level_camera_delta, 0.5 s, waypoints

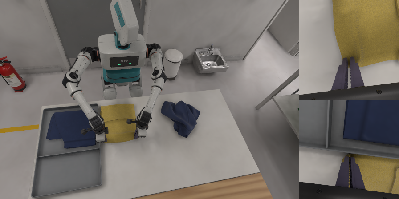R -171 1177 450, 9 100 1, -17 1 98, 3. L 34 1177 487, -16 99 -3, -17 0 98, 7. Base. Camera 1194, 9 83 56, 99 -11 0

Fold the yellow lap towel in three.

R498489504500500500497 L501490504500500500498
